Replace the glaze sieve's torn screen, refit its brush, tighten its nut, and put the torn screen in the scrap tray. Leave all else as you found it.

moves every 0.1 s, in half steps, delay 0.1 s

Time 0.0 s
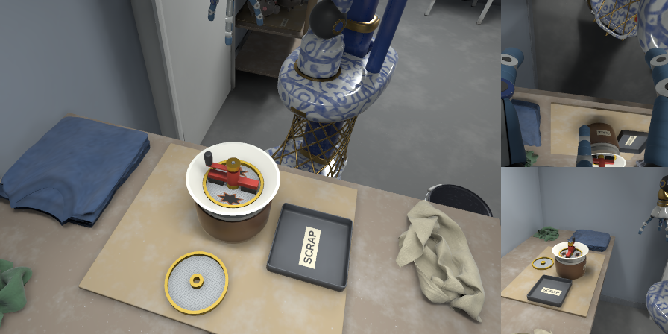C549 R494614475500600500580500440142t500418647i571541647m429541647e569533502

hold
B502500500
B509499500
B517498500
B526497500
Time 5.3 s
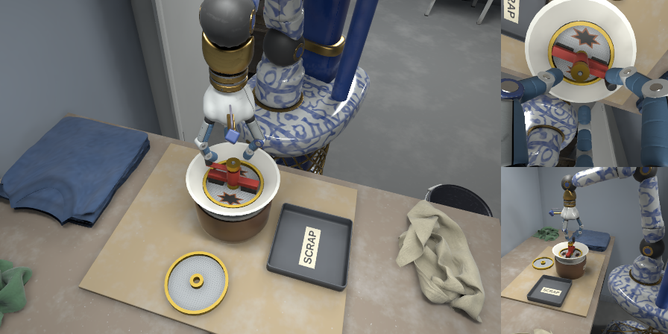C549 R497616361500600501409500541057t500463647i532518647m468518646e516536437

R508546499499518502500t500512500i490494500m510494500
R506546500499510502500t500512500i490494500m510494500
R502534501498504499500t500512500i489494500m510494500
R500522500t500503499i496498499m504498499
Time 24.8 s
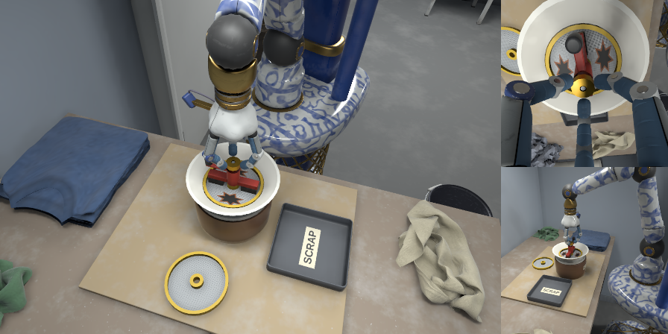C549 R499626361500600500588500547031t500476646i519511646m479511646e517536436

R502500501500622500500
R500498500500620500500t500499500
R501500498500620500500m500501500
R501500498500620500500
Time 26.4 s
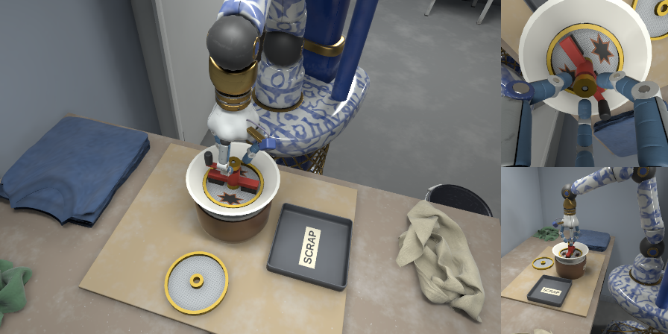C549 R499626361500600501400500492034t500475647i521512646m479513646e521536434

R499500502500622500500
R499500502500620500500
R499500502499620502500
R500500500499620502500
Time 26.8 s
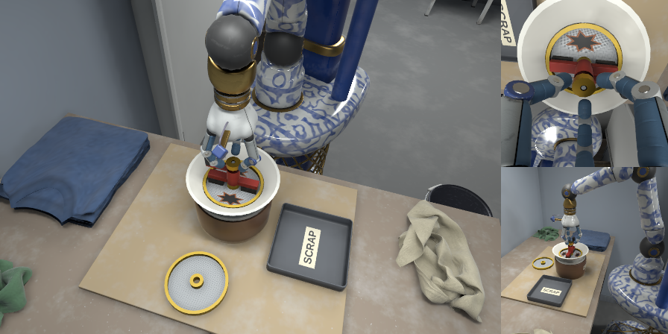C549 R499626361500600501431500573034t500475647i521512646m479513646e523536434

R500498500500622500500
R499500502500614500500e514500496
R499500502500572500500
R502500501500526500500
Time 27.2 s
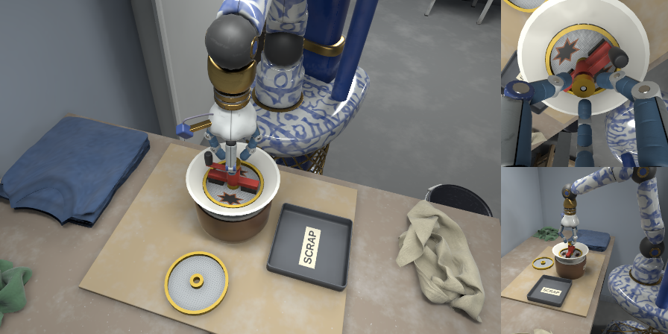C549 R499626361500600500511500599034t500475647i521512646m479513646e524536433

R500500500
hold
hold
hold
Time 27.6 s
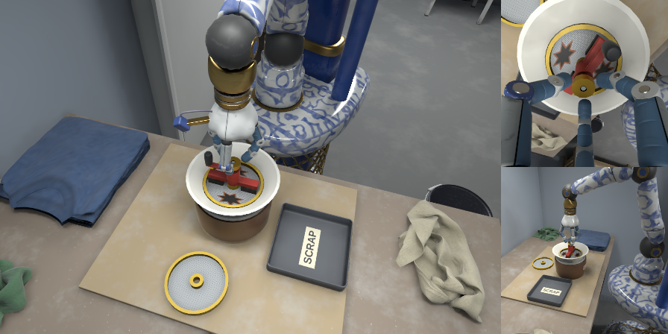C549 R499626361500600500523500597034t500475647i521512646m479513646e525536433

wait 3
R500504500t500505500i496498500m503498500
R500508500
R500508500t500505500i496497500m503498500
Rt500499500i497498500m503498500
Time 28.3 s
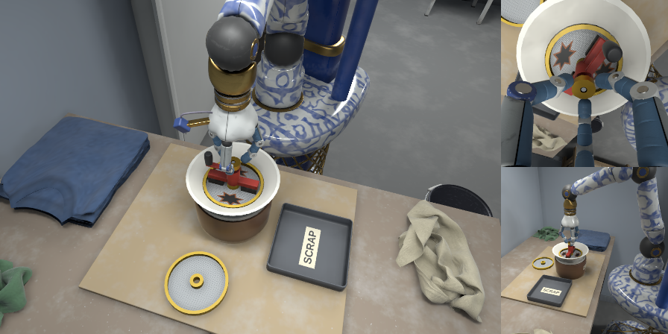C549 R499626361500600500523500597029t500478647i519511647m480512646e525536433

R499502502500492500500t500505498i494496497m506496498
R499500502500478500500t500511495i488493493m512493494
R500500500500454500500t500515493i484491491m516491491
R500500500500430500500i486491492
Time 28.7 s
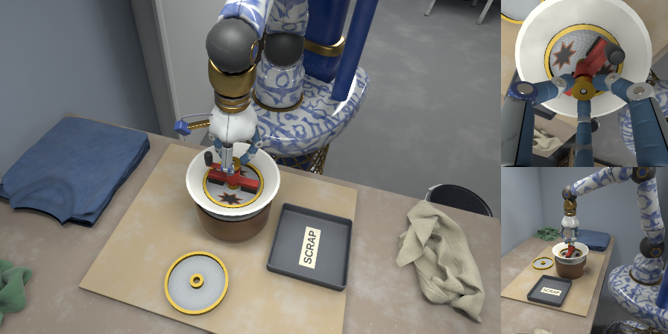C549 R499627361500600500518500598026t500478646i517510646m481510646e525536433

R500498500500406500500m517493491
R500498500500388500500t500514494i485490491m518492491
R500498500500380500500t500515493i484489490m518492490
R500498500500378500500
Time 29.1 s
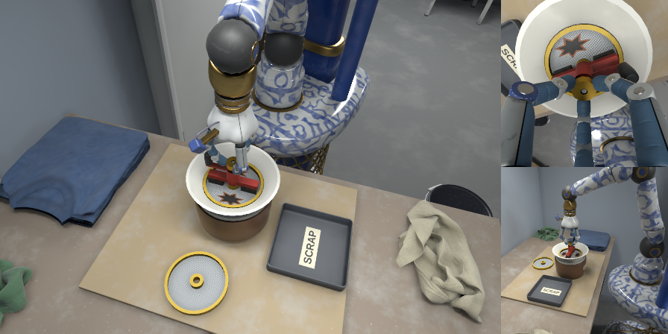C549 R499627361500600500453500588023t500480646i516510645m482509645e524536433

R500498500500378500500
R500498500500378500500
R500498500501378498500
R500498500501380498500
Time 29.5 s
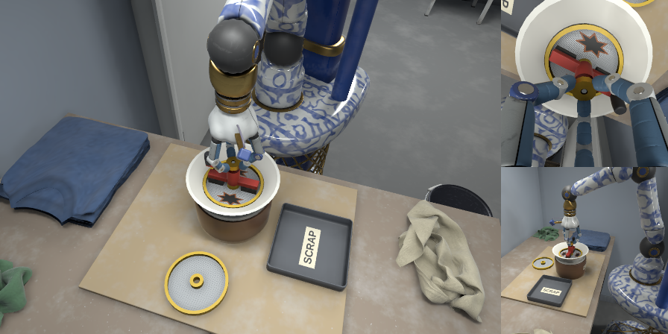C549 R499627361500600500402500518023t500480646i516510645m482509645e523536433

R500498500500380500500
R502498501500378500500
R502498501500378500500
R502498501500378500500
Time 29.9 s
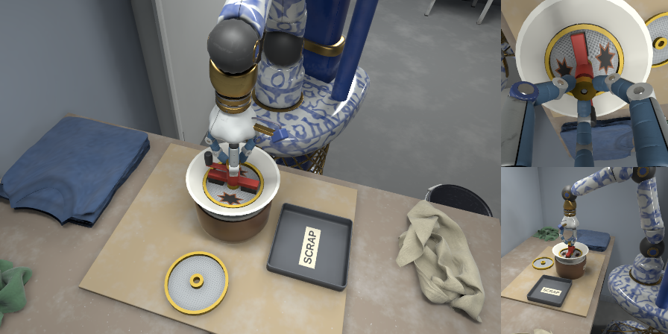C549 R499627361500600500423500436023t500480646i516510645m483510645e521536434

R502498501500378500500
R502498501501378498500
R502498501501378498500
R502498501500380500500i484487490m519492490
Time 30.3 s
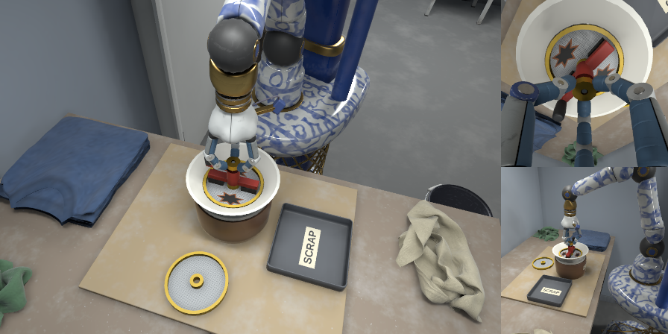C549 R499627361500600500491500400023t500480646i516510645m482510645e520536434

R500498503500380500500
R500498503500380500500
R500498503500378500500
R500498503500378500500
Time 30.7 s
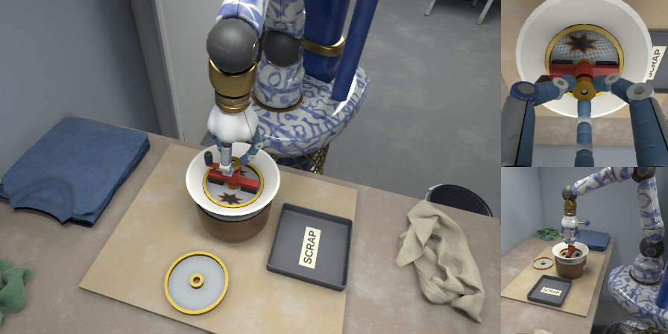C549 R499627361500600500579500438023t500480646i516510645m482510645e519536435

R500498503500378500500
R500498503500378500500
R499498502500378500500
R499498502500380500500
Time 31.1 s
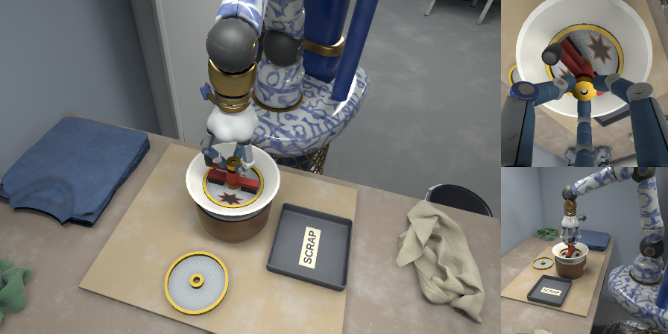C549 R499627361500600500597500523023t500480646i516509645m482510645e517536435

R499498502500380500500
R499498502500388500500
R499498502500428500500
R499498502500472500500
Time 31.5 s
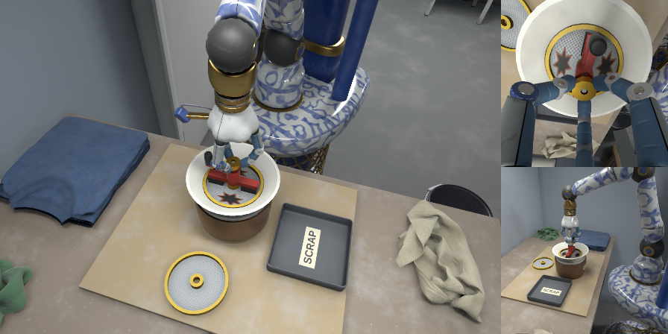C549 R499627361500600500546500589023t500480646i516509645m483510645e516537435

hold
hold
Rt500511495i488491493m515495493
R500496503t500504499i496497498m505498498
R499494502t500499500i501500500m499500500
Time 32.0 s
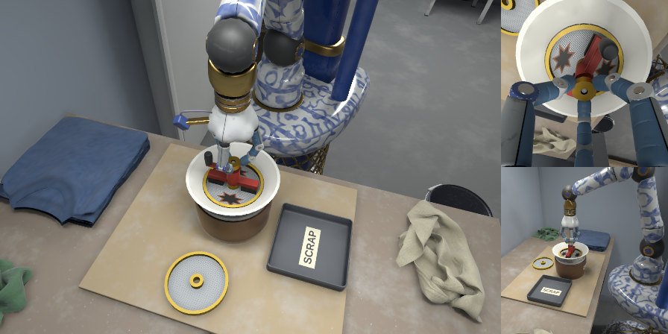C549 R499627361500600500534500594023t500480646i516509645m482510645e515537435

R499494502500502500500t500499500i501501500m499501500
R499492502500510500500t500499500i501501500m499501500
R500492500500522500500t500499499i501501499m499501499
R502496501500546500500t500499499i501501500
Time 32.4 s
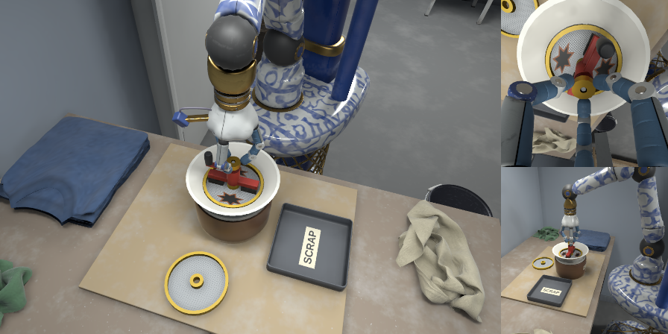C549 R499626361500600500539500592028t500477647i518510646m480511646e516536436

R502500501500570500500
R500500500500596500500i502501500
R500500500500612500500t500499501i503501501m499501501
R500500500500620500500i503501501
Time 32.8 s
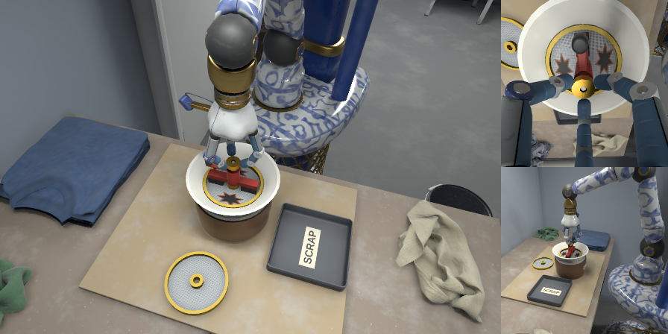C549 R499625361500600500583500556030t500477646i519511645m480511645e517536436

R502500501500622500500t500499501i502501501
R500500500500620500500t500499500
R501500498500620500500i501501500
R501500498500620500500
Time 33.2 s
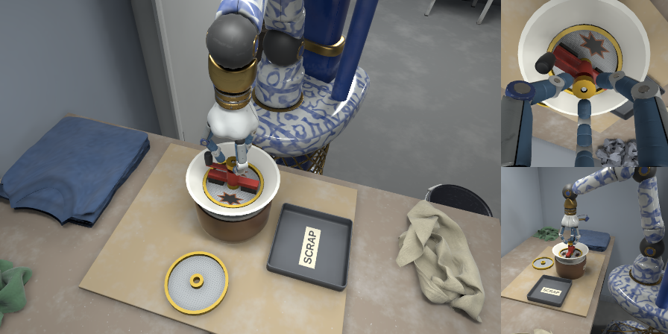C549 R499626361500600500596500472033t500475646i521512646m479512646e518536436

R500500500500620500500m499501500
R500500500500620500500
R500500500500622500500
R500500500500622500500
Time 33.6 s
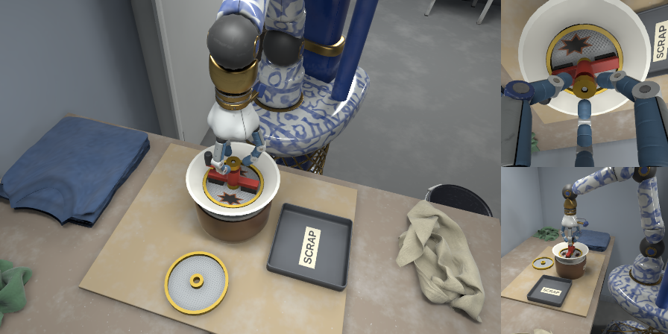C549 R499626361500600500539500408035t500475646i522513646m478513646e519536435

R500498500500622500500
R500498500500620500500
R501500498500620500500
R498500499500620500500
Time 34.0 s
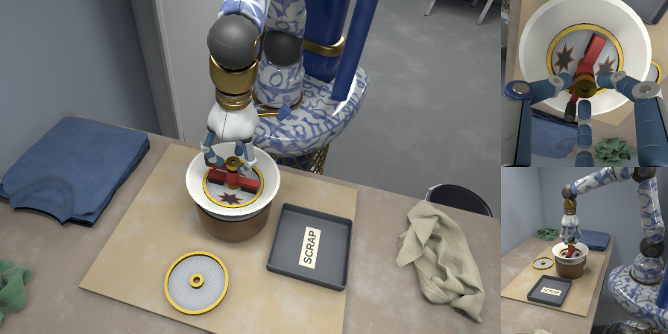C549 R499626361500600500462500407035t500475646i522513646m478513646e520536435

R497500500500622500500
R500500500500622500500
R500500500499622502500
R498500499499620502500
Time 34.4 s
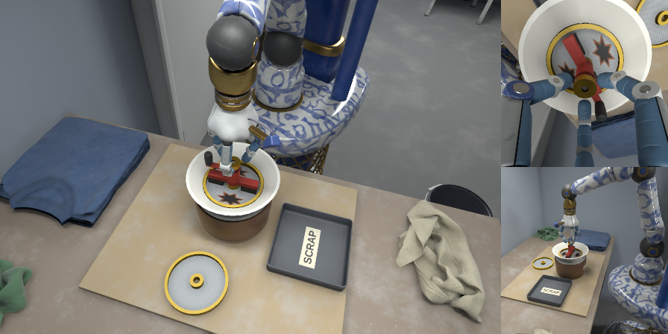C549 R499626361500600501402500482035t500475646i522513646m478513646e521536434

R500500500500620500500
R499500502500622500500
R499500502499620502500
R499500502499620502500
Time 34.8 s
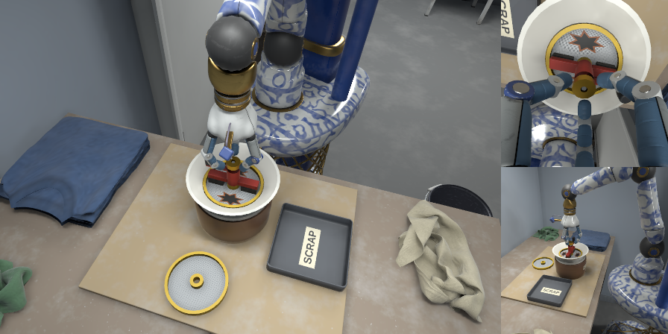C549 R499626361500600501424500565035t500475646i522513646m478513646e522536433

R500500500500622500500
R500500500500620500500
R500498500500614500500
R500498503500572500500e511500499
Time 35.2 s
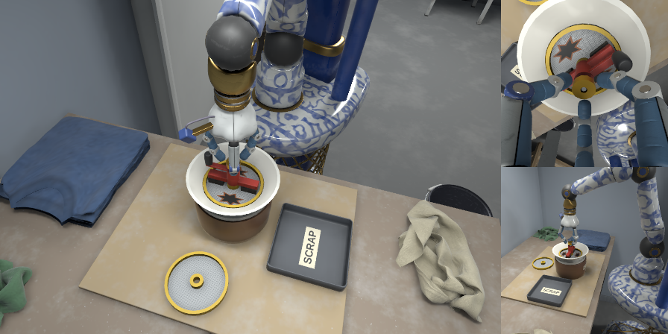C549 R499626361500600500501500600035t500475646i522513646m478513646e524536433

R500500500500526500500
hold
hold
R499504502t500502500i498499500m501499500
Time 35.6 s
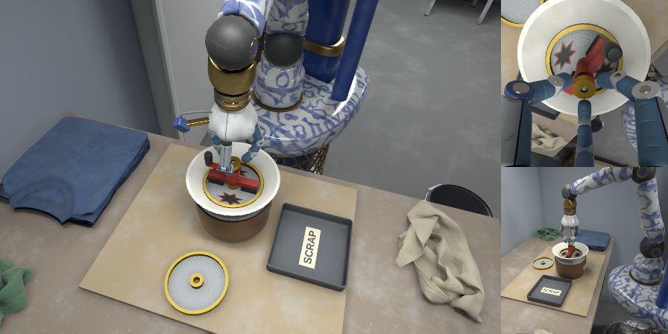C549 R499626361500600500523500597035t500475646i522513646m478513646e525536433

R502506501t500504500i496498500m503498500
R500506500t500504500
Rt500504500i496498500m503498500
R499502502500492500500t500503500i497498500m503498500
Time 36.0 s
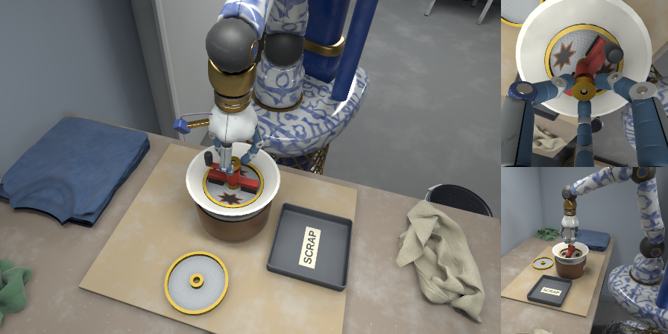C549 R499627361500600500522500597029t500478646i519511646m480512646e525537433

R499500502500480500500t500501500i500499500m500500501
R500500500500454500500t500505498i494496497m506497497
R500500500500428500500t500511495i488493493m514493493
R502500501500404500500t500515492i482489489m519489489
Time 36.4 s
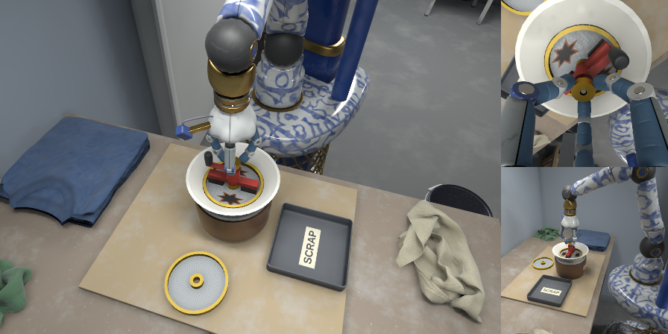C549 R499627361500600500499500600025t500479646i517510646m481511646e525537433

R503498500500388500500t500513494i485490492m515492492
R501498498500382500500t500514494i484489491m516491492
R500498500500380500500t500515493i483489490m516490491
R502498501500378500500
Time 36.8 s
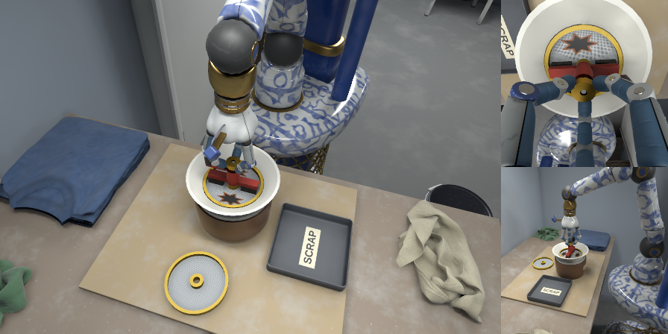C549 R499627361500600500435500576023t500480646i516510645m483510645e523537433

R502498501500378500500
R502498501501378498500
R502498501501378498500
R502498501500378500500
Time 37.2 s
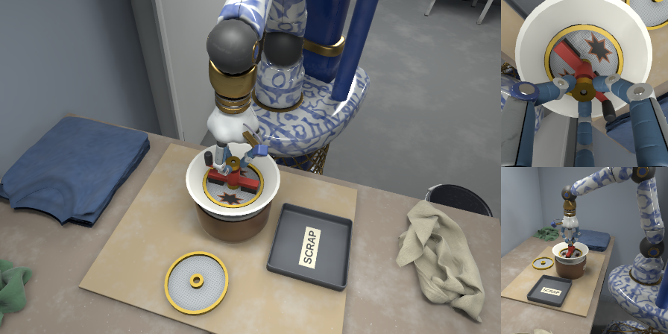C549 R499627360500600500401500486023t500481646i515510645m483510645e522536433

R500498503500378500500
R500498503500378500500i484488490
R500498503500378500500
R500498503500378500500
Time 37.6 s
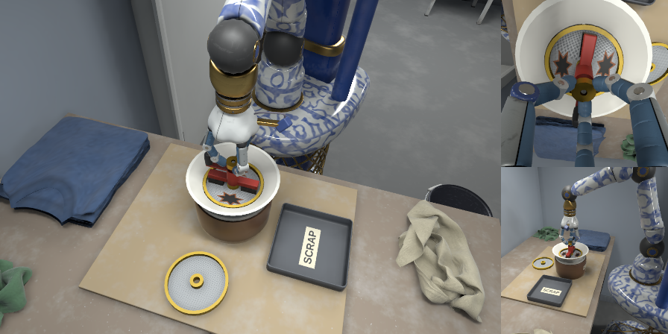C549 R499627360500600500449500414023t500481646i515510645m483511645e521536434

R500498503500380500500
R500498503500380500500
R500498503502378501500
R499498502502378501500
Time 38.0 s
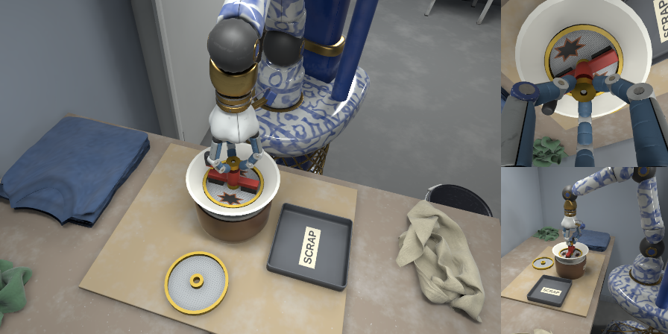C549 R499627361500600499535499406023t500481646i515510645m483511645e520536435

R499498502500380500500i485487490
R499498502500380500500
R499496502500378500500
R499496502500378500500
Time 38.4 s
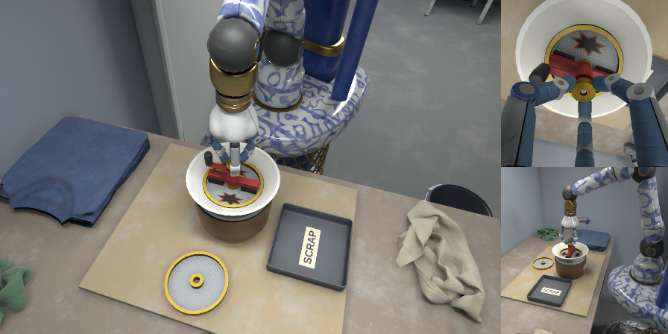C549 R499627361500600500595500467023t500481646i516510645m483511645e519536435

R499494502500378500500
R499494502500378500500
R500492500500378500500
R500492500500378500500
